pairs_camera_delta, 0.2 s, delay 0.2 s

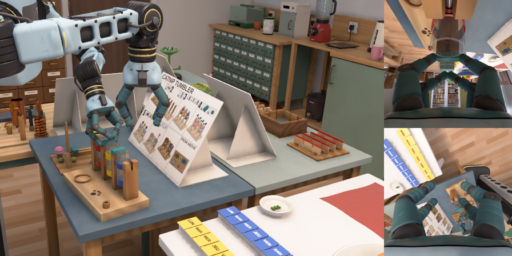R -112 -23 965, -3 93 37, -99 1 -12, 45, tips 18 -31 131, 19 30 131, -19 31 131, -19 -30 131. L -247 31 1274, 34 92 -20, 80 -18 57, 34, tips 19 24 130, 19 -26 131, -19 -5 126, -19 6 125. Base. Camera 661, 4 -93 -36

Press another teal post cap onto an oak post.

R: position x=+0 y=+0 z=+0 rotation rx=-0.1 ry=+0.0 rz=+0.0 grip=+1 thumb thumb_x=+0 thumb_y=-1 thumb_z=+1 index index_x=+0 index_y=+0 index_z=+0 middle middle_x=+0 middle_y=+0 middle_z=+0 ring ring_x=+0 ring_y=+0 ring_z=+0 | L: position x=-1 y=+1 z=+1 grip=+21 thumb thumb_x=+0 thumb_y=+12 thumb_z=+1 index index_x=+0 index_y=-10 index_z=+0 middle middle_x=+0 middle_y=-22 middle_z=+5 ring ring_x=+0 ring_y=+21 ring_z=+5 | base forward=+0 left=+0 turn_left=+0.0
